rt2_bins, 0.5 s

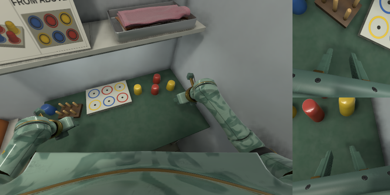R 423 -185 113, 40 14 -91, 35 -94 1, 40. L 274 372 93, 36 13 -93, 49 -87 7, 40. Base. Head 0 58. Camera 116 0 616, 53 0 -85, 0 -100 0

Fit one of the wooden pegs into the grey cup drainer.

0 128 128 123 128 128 128 161 128 128 122 128 128 128 163 128 128 128 128 128
